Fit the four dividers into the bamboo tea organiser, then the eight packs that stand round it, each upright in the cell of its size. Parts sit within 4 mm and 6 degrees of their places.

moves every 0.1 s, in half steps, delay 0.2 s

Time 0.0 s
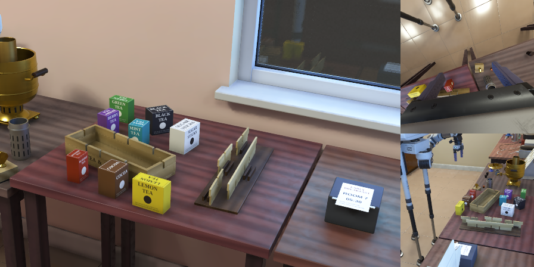C524 R366619565499600500413499550110e303587506

hold
B504499500
B515495500
B530490500
B543486500
B552484500
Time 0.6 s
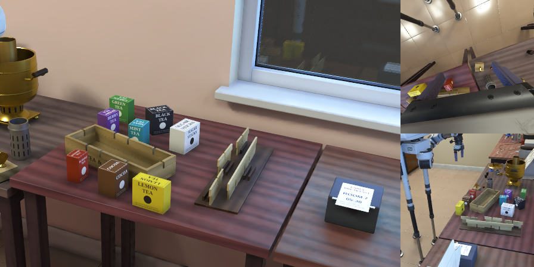C524 R368619567499600500413499550110e305587507

B556482500
B555483500
B548485500
B537488500
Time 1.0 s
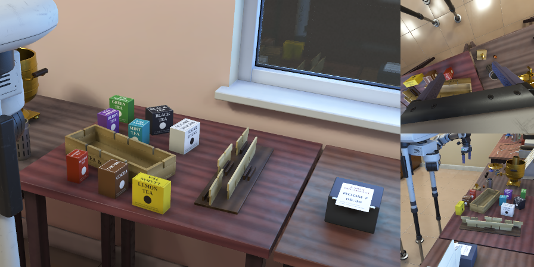C524 R386619583499600500413499550110e321587522

B523492500
B509497500
hold
hold
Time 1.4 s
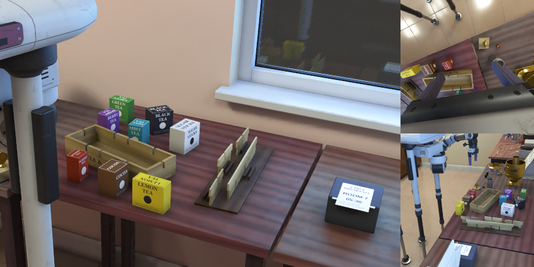C524 R397619593499600500413499550110e334587534

hold
hold
hold
R504500499500500500460
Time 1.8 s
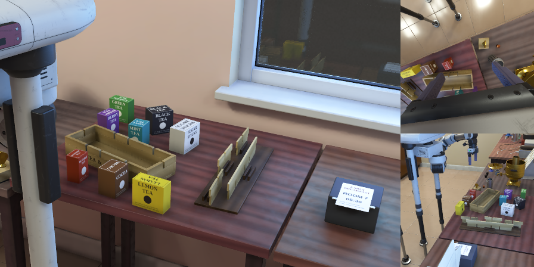C524 R396619593499600500413499550110e334587533

R526500500500498498460
R555500502500498498460
R588500507500496500500
R613500509500496500460
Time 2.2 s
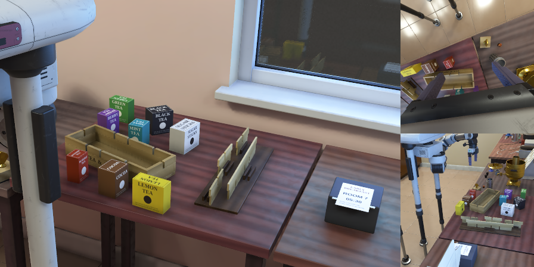C524 R400619593500600500413500549110e335587535

R624500503500496500460e551468603
R625500495500494498460e559476606
R623500483500494498460e566490609
R621500473e574502614
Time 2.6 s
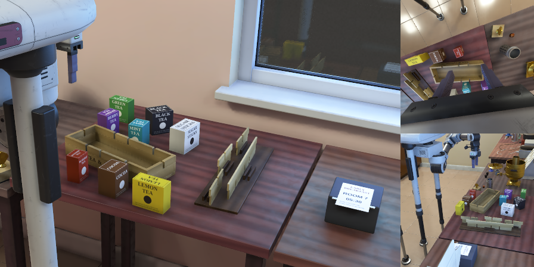C524 R424619594499600500411500546056e343579552

R620500463500496498500e584492600
R614500454500494498500e593490589
R611500444500494500500e600492584
R610500442498496500500e612500584
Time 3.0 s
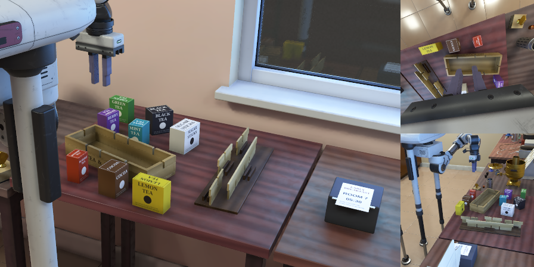C524 R449619588500600500410500543023e359576575

R614504454498496500500e624508580
R616512468500494498500e630506565
R618522476500494498500e632516556
R618532478500494498500e628512541
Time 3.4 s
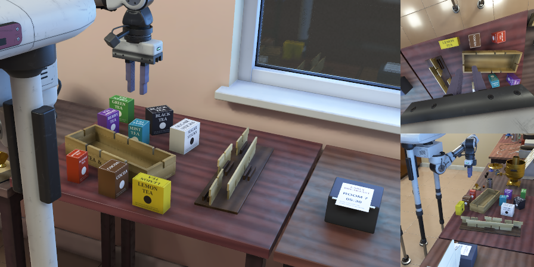C524 R470619578499600500408499540023e383576592

R614548478e625534537
R606562479500496500500e618546530
R595580483500494500500
R583592485500494498500
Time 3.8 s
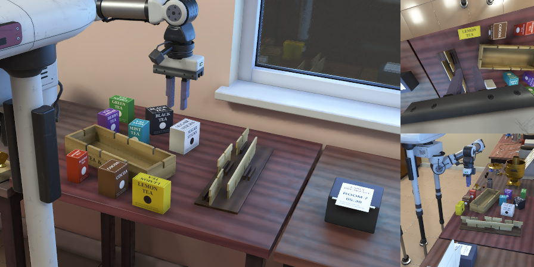C524 R498627572500600500407500536023e410579602

R569602487500494498500
R557608491
R544602495502496498500
R530590497502496498500
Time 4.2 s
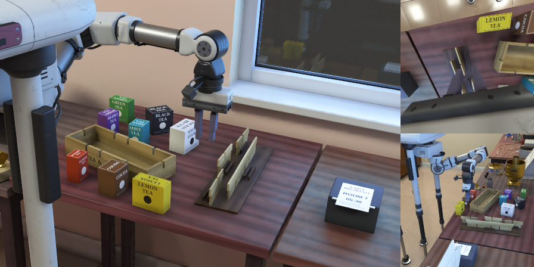C524 R513644569499600499405500533023e430588605

R516568500500496498500
R510548500
R504524501
hold
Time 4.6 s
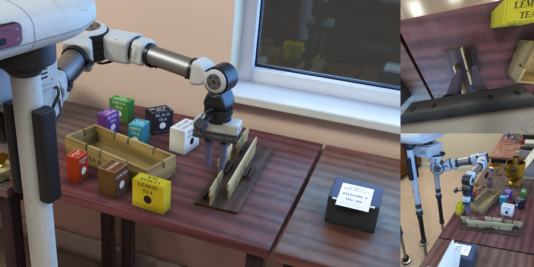C524 R520664568500600500405500530023e438596606

hold
hold
hold
R500520502
R502540502500500502486
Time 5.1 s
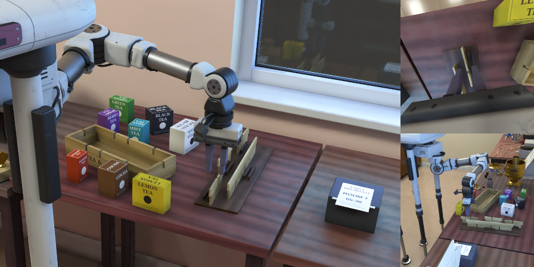C524 R521666568500600500405500530023e439598606

R502546502
R502538500
R502528500
R500518500
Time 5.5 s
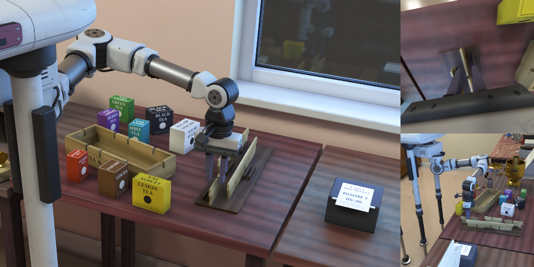C524 R521674569499600500405499530023e440601606

R500508500
hold
hold
R500500500500500500492
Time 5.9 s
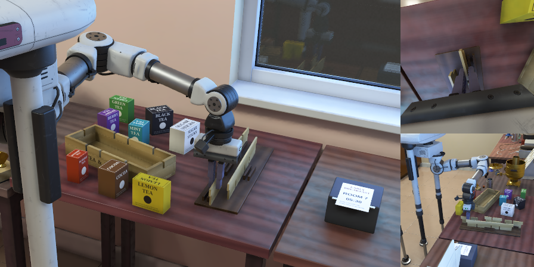C524 R521677569499600500405500530008e441603607

hold
hold
hold
hold
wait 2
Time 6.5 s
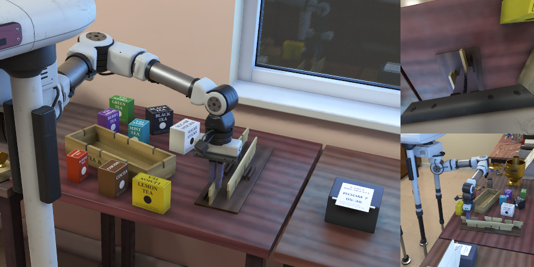C524 R521677569499600500405500530004e441603607

hold
R500474500502500498500
R494448503502502498500
R470430517500508498500
R444428533500514500500
R418446547500518500500
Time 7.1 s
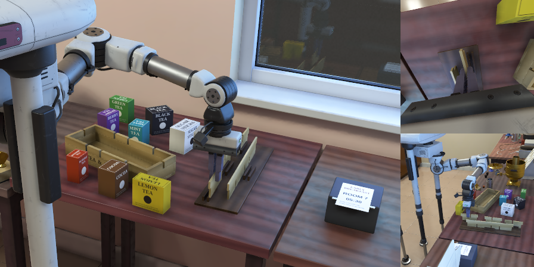C524 R521672569501600501405500530004e439600606

R405468555500518502500
R398488560500516500500
R396496559500516500500
R396500559500518502500
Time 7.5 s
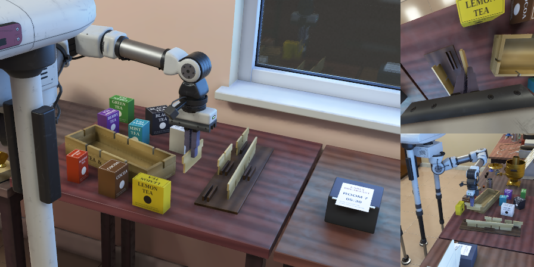C524 R502660579501600500410501543004e420595608

R400500558500518502500
R411500552500516500500
R422502545500512500500
R444510531500510502500
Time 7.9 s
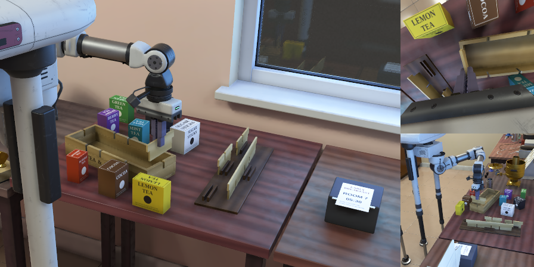C524 R481660591501600500416501554004e394597604

R465514522500506502500
R483510511
hold
hold
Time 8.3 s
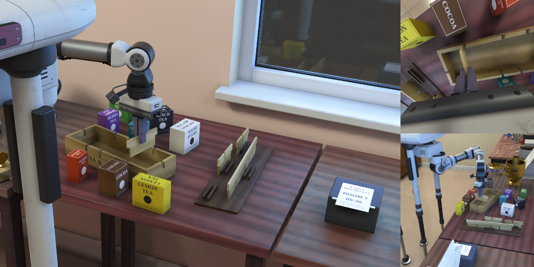C524 R470661597500600500419500559004e380600599

hold
R500502500500502500500
R500506500500502502500
R500510498
R500512498500500502500
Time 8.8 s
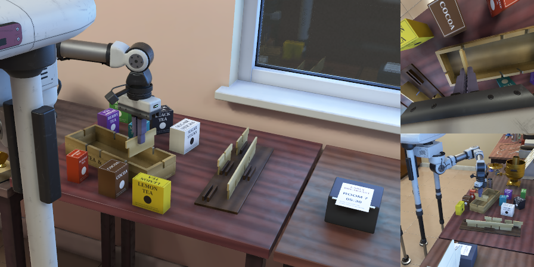C524 R470662597500600500420500560004e379600599

R500512500
R500512500
R500512500
R500510500
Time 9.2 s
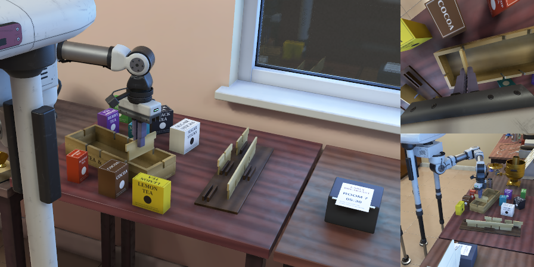C524 R470664597499600500420499560004e380600600

R500510500
R500512500
R500512500
R500512500
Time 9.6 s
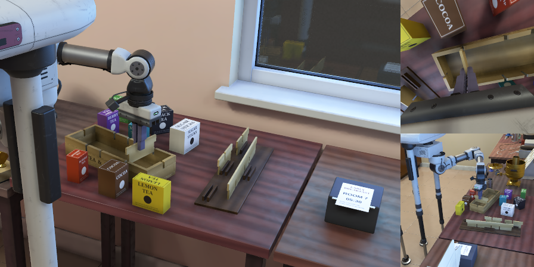C524 R470667597499600500420499560004e380602600

R500512500
R500512500
R500512500
R500512500
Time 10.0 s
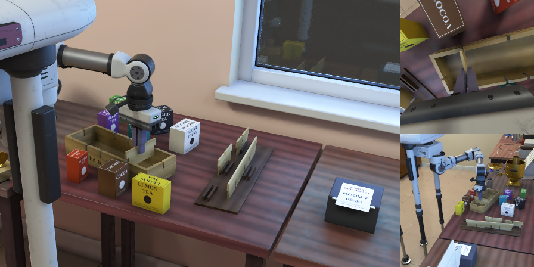C524 R469669597499600500420499560004e380603600

R500510500
R500510500
R500512500
R500512500
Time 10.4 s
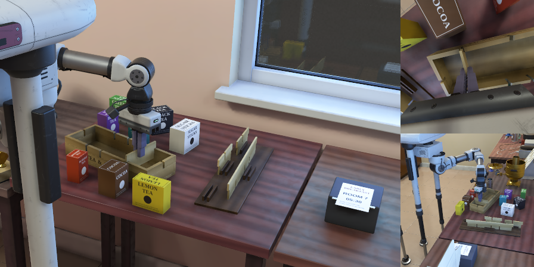C524 R469672597499600500420499560004e380604600

R500512500
R500512500
R500512500
R500510500
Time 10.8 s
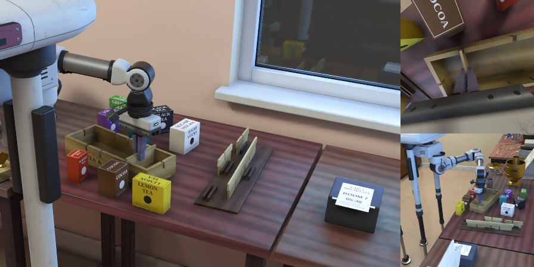C524 R469674597499600500420499560004e381605601

R500510500
hold
R500500500
hold
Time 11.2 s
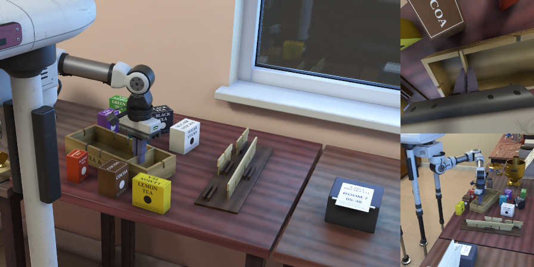C524 R470676597499600500420499560004e381606601

hold
hold
hold
hold
R500500500500500500514
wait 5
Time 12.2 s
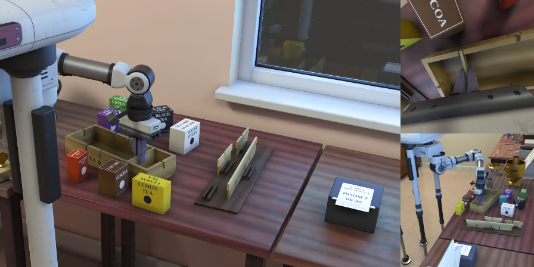C524 R470676597499600500420499560012e381606601

hold
R500484500
R500460500500500498505
R504436501500498498500
R515418504
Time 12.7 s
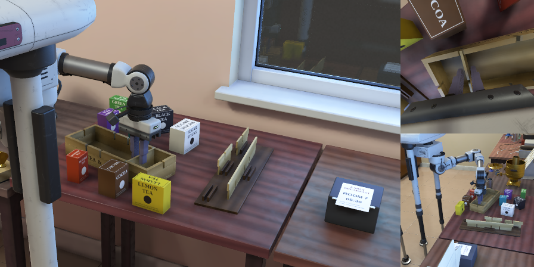C524 R470675597499600500420499560018e381606601

R544430511500494500500
R580464520500490500500
R605492526498486500500
R613500527498486500500
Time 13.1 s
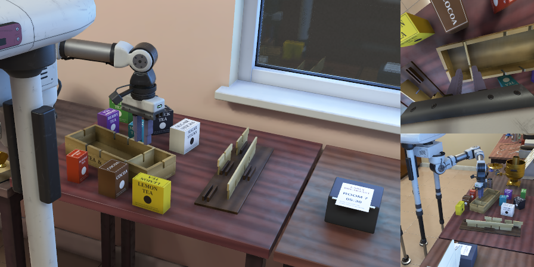C524 R474660598500600500418500558023e384599601

R613500527500486500500
R612500527502486500500
R612502527502486498500
R612506529500486498500
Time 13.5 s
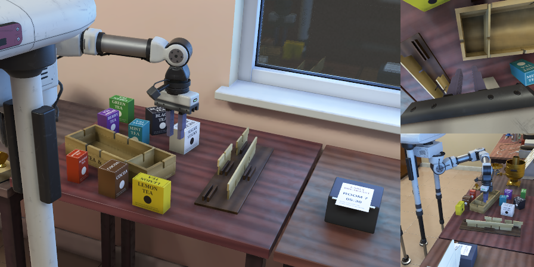C524 R493659603500600499414500550023e407598607

R603512526500486500500
R589522523502488500500
R563530516502490500500
R538532510
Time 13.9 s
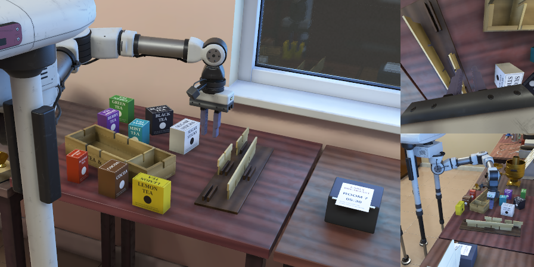C524 R519660610500600499408500540023e429599608

R519524505500496498500
R507512503
hold
hold
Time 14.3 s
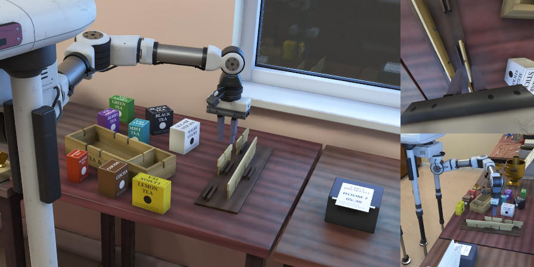C524 R529665612499600499407500536023e439603607

R500502500
R500520500502500502500
R500538500502500502486
R500544500
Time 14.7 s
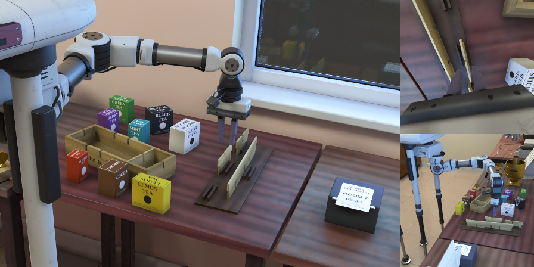C524 R529666613500600499406501535023e439603607

R500540500
R500528500
R500518500
R500508500
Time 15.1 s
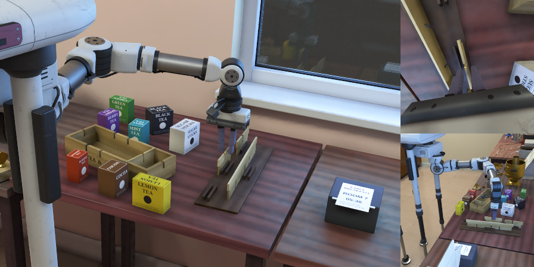C524 R529674613500600500406500535012e440607607

hold
R500500500
R502500500500502500492
hold
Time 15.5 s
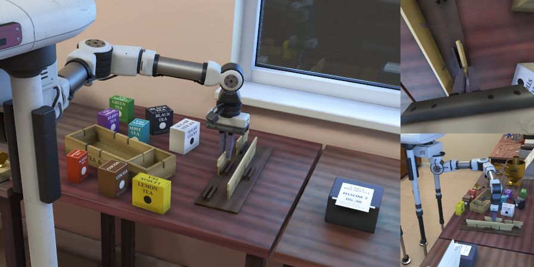C524 R529677613500600500406500535008e440608607

R500500500500500500500
hold
hold
hold
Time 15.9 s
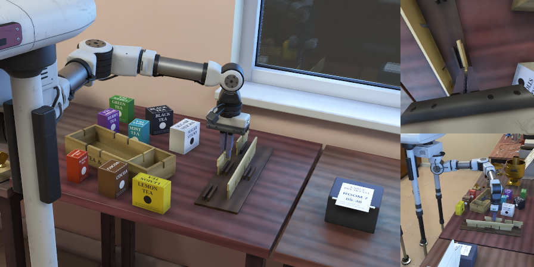C524 R529677613500600500407500536004e440608607

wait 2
R500474500500496500500
R496448501498488498500
R478434501498464500500
R456436505500440500500
R436450506500426500500
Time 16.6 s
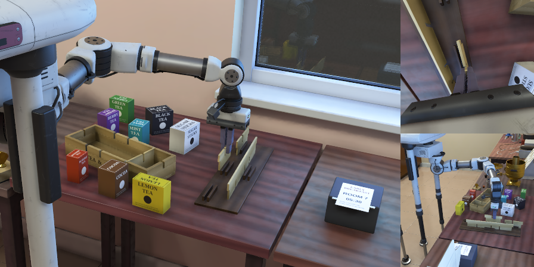C524 R529671613500600500405500532004e439606607

R420466506498424502500
R414482507498424502500
R412490508498422500500
R412496508498422500500
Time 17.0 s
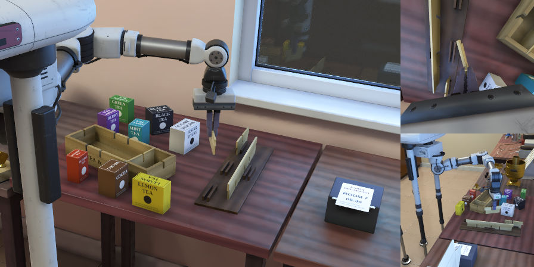C524 R516661614501600500401501483004e426598608

R410498508498424502500
R410500508498424502500
R412500508500422500500
R412500508500422500500
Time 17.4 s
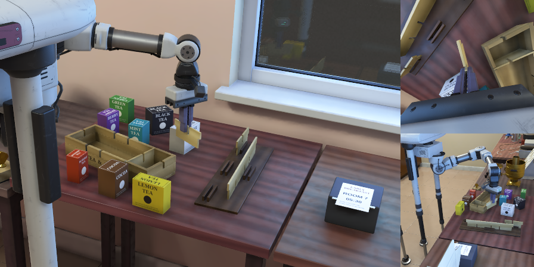C524 R498659615500600500426500433004e408593606

R412500508498424502500
R410500508498424502500
R410500508500424500500
R412500508500422500500e425486459
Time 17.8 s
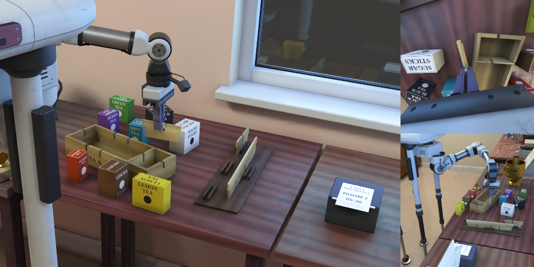C524 R479659616501600500473500404004e390588601

R412500510498422500500e423514463
R412500510498424502500e425518461
R412500508498426502500
R422500506500432502500
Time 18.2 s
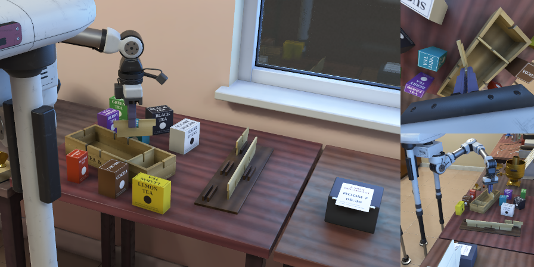C524 R460659618501600500529500404004e374587593

R434504506500442500500
R452510505500458500500
R470512503500470500500
R486508502
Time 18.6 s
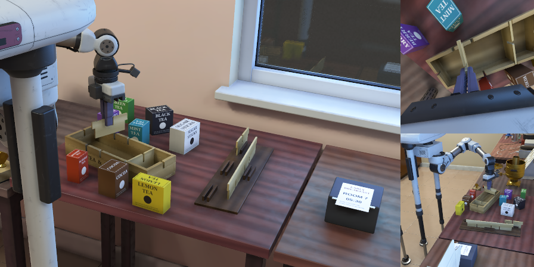C524 R443660619500600500571500430004e362586583

R496502501500496500500
hold
R500500500
hold
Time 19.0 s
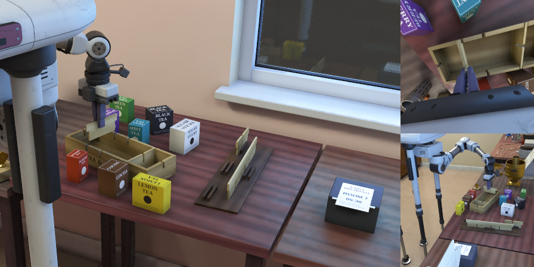C524 R439661619500600500580500441004e359586580

R500504498500500502500
R499508496
R500512498
R500512500
R500512500
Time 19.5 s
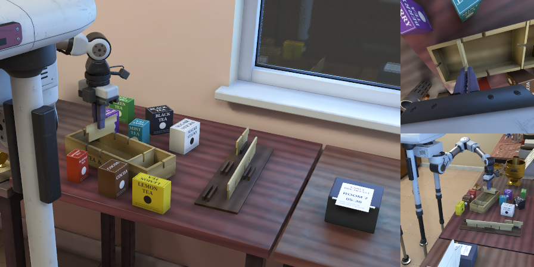C524 R439662619499600501580501440004e359586581

R500512500
R500512500
R500512500500498500500
R500510500
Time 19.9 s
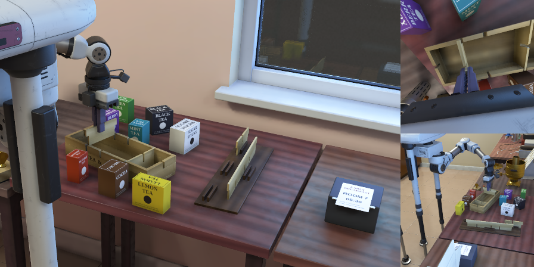C524 R439665619499600501580501440004e359587581

R500510500
R500512500
R500512500
R500512500
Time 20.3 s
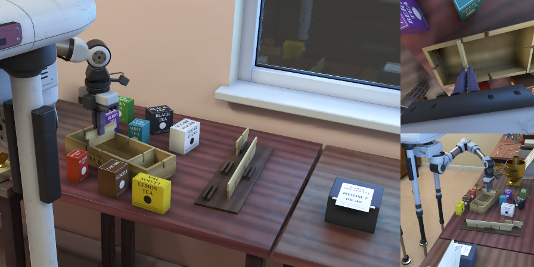C524 R439667619499600501581501441004e360588582

R500512500
R500512500
R500510500
R500510500
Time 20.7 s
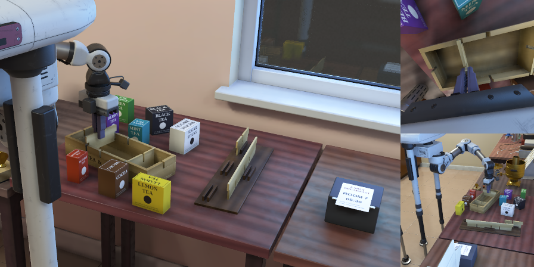C524 R439670619499600500581501441004e360589582

R500512500
R500512500
R500512500
R500512500
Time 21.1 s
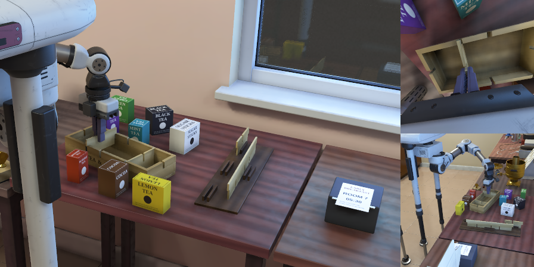C524 R439673619499600501581501441004e360590583

R500512500
R500512500
R500512500
R500510500
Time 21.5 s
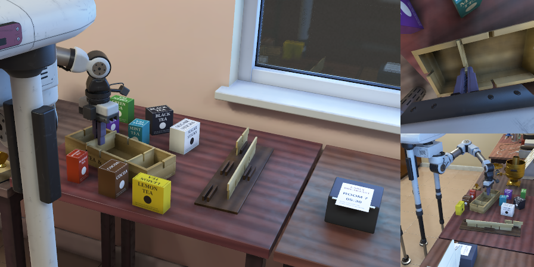C524 R439675619499600501581501441004e360591583

hold
R500500500
hold
hold
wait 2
